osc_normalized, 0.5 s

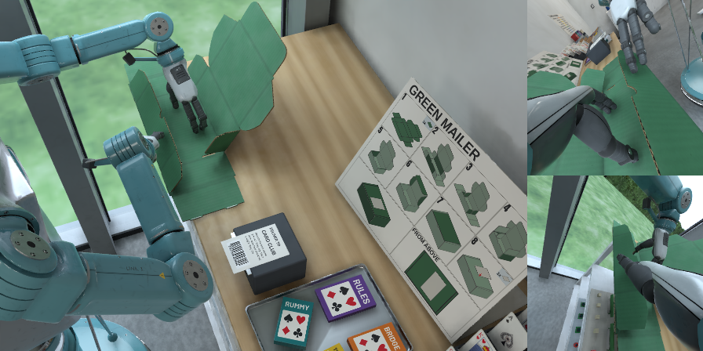R 383 71 856, -3 -3 -100, 69 72 -5, 28, tips 55 104 75, 26 140 101, 9 153 101. L 554 189 836, 1 -1 -100, 0 100 -1, 84, tips 15 2 124, 21 -96 126, 3 -97 125. Base. Camera 96 -745 1908, 37 49 -79, 80 -60 -1

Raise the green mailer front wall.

[0.030, -0.004, -0.012, -0.029, 0.032, -0.025, 0.38, 0.000, 0.000, 0.000, 0.000, 0.000, 0.000, -0.029, -0.001, 0.001, 0.000, 0.000, 0.000, 0.000, 0.000, 0.000, -0.72, 0.000, 0.000, 0.000, 0.000, 0.000, 0.000, 0.000, 0.000, 0.000, 0.000, 0.000, 0.000]
